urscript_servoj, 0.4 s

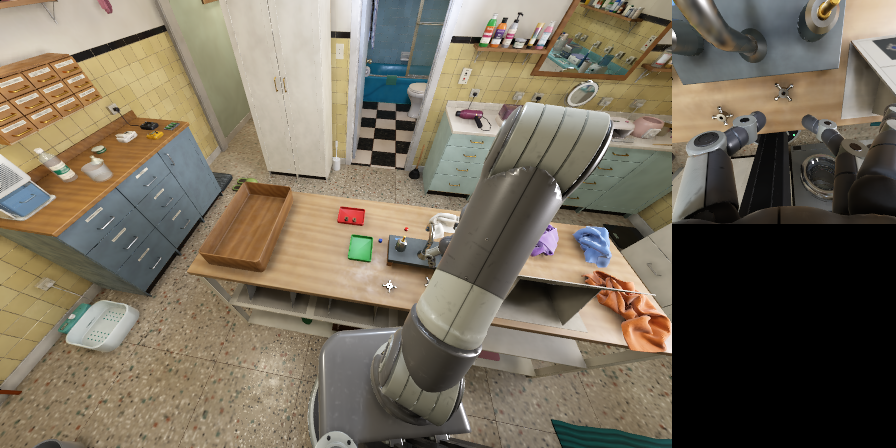R joints 31 31 -9 121 1 33 58, 411 -284 157, 0 0 -100, -40 -92 0, 49, tips 0 -37 176, 30 125 156, 0 35 178, -30 125 157. Torso joints 921. Base. Camera 17 151 925, 63 -4 -77, -7 -100 0
servoj([0.5422, 0.5337, -0.1560, 2.1177, 0.0125, 0.5795, 1.0171])
rq_move(174)
set_thumb([0.000, -0.037, 0.176])
set_index([0.030, 0.125, 0.156])
set_middle([0.000, 0.035, 0.178])
set_ring([-0.030, 0.125, 0.157])
set_torso([0.921])
set_base([0.000, 0.000, 0.0000])

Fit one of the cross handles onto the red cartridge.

servoj([0.5742, 0.6919, -0.1197, 2.0947, 0.0987, 0.4251, 1.0245])
rq_move(173)
set_thumb([0.000, -0.036, 0.176])
set_index([0.030, 0.126, 0.156])
set_middle([0.000, 0.034, 0.178])
set_ring([-0.030, 0.124, 0.157])
set_base([0.000, 0.000, 0.0001])
